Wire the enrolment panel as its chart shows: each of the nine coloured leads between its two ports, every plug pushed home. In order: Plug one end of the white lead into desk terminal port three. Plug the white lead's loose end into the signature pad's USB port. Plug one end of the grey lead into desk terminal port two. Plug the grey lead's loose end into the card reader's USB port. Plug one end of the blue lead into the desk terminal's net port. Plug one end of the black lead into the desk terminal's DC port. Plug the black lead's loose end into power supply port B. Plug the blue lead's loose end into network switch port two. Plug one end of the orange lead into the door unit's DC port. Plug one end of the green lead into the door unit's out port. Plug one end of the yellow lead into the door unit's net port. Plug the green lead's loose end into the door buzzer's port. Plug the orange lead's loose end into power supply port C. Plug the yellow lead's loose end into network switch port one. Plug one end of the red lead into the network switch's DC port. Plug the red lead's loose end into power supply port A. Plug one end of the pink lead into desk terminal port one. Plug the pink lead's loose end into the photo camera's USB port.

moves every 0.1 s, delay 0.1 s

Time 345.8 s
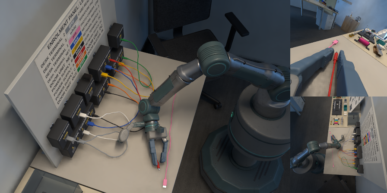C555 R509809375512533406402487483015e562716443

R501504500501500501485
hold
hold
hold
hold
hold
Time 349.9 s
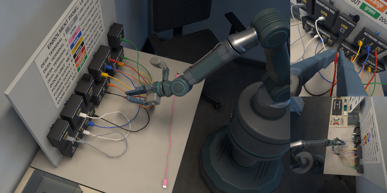C555 R476770442413546519513484598008e604678444

R473526521498512507500
R471537517499509505500
R471542514499507504500
R473540512499506503500
R476537510499505503500
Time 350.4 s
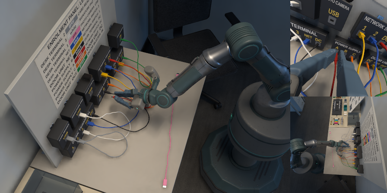C555 R461786451413537533532489594008e584691442

R480530508500504503500
R485523506500503502500
R490513504
R494505503500500501500
R497500502
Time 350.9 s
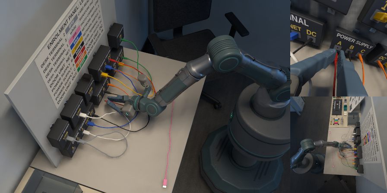C555 R452799455414535538537491592008e570705440

R499498501
R500498501
hold
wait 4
R502497500
hold
